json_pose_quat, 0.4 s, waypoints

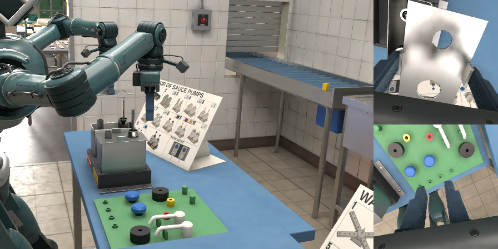R 398 -324 317, 0 0 -100, -27 -96 -1, 26. L 381 189 281, 1 0 -100, 0 100 0, 91. Base. Camera 97 -1418 623, 33 90 -28, 94 -34 4
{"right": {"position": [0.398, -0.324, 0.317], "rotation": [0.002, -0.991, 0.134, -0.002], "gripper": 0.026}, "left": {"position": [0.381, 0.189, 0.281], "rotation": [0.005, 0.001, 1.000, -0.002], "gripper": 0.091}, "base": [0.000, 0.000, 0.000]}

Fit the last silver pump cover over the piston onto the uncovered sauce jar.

{"left": {"position": [0.380, 0.124, 0.280], "rotation": [0.006, 0.002, 1.000, -0.004], "gripper": 0.079}}
